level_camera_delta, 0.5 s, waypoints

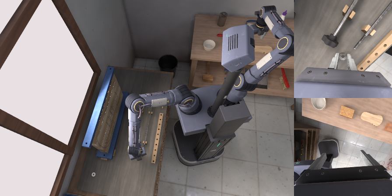R 631 1117 985, 0 100 0, 98 0 19, 110. L -190 1461 274, 0 100 0, 94 0 33, 25. Base. Camera 1517, -8 89 45, 100 9 0

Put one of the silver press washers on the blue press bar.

R500500500500500500500 L498459506500498500497 B500500500
